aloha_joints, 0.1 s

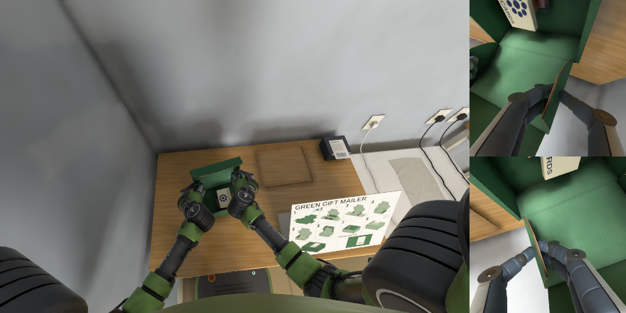R joints -35 -11 92 -54 -64 -18, 518 -55 173, 80 28 -54, -14 95 28, 0, tips 0 -26 144, 12 -9 142, -12 -8 142. L joints -32 -18 100 -52 -69 -16, 478 112 175, 81 -18 -56, 1 96 -29, 0, tips 0 24 144, 12 7 143, -12 6 143. Torso joints 833. Base. Camera 99 -7 1023, 51 -5 -86, -10 -99 0
[-0.563, -0.312, 1.742, -0.913, -1.201, -0.282, 0.00, 0.000, 0.024, 0.144, 0.012, 0.007, 0.143, -0.012, 0.006, 0.143, -0.603, -0.184, 1.610, -0.936, -1.124, -0.311, 0.00, 0.000, -0.026, 0.144, 0.012, -0.009, 0.142, -0.012, -0.008, 0.142, 0.833, 0.000, 0.000, 0.000]

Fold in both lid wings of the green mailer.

[-0.482, -0.305, 1.737, -0.895, -1.089, -0.377, 0.00, 0.000, 0.009, 0.139, 0.012, 0.014, 0.139, -0.012, 0.014, 0.139, -0.631, -0.153, 1.581, -0.940, -1.194, -0.251, 0.00, 0.000, -0.014, 0.141, 0.012, -0.014, 0.140, -0.012, -0.021, 0.133, 0.833, 0.000, 0.000, 0.000]
